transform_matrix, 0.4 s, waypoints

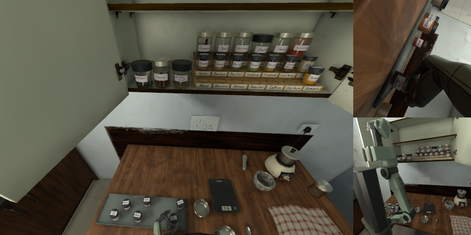R 314 151 72, 89 -37 -26, 38 92 1, 40, tips 19 15 149, 19 97 150, 8 52 89, -13 48 79. Base. Head 24 38. Camera 109 35 1004, 72 32 -62, 40 -92 0
matrix: -0.236 0.383 0.893 0.314 0.104 0.924 -0.368 0.151 -0.966 0.006 -0.258 0.072; gripper: 0.040; thumb: 0.019 0.015 0.149; index: 0.019 0.097 0.150; middle: 0.008 0.052 0.089; ring: -0.013 0.048 0.079
base: 0.000 0.000 0.000
head: 0.415 0.664

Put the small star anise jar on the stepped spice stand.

matrix: -0.240 0.383 0.892 0.314 0.105 0.924 -0.368 0.151 -0.965 0.005 -0.262 0.064; gripper: 0.038; thumb: 0.019 0.017 0.149; index: 0.019 0.095 0.150
base: 0.000 0.000 -0.001
